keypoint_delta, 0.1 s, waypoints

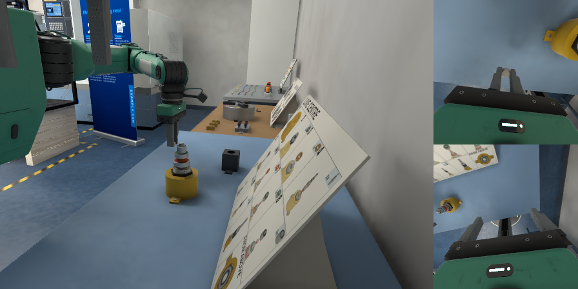R -152 4 279, 0 100 -1, -26 -1 -97, 110. L -128 261 799, -1 100 1, -26 1 -97, 18. Base. Camera 345, 1 32 95, 100 -4 0

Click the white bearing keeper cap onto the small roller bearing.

R499500499500498501500500501 L513471439507500516497500482 B500499500
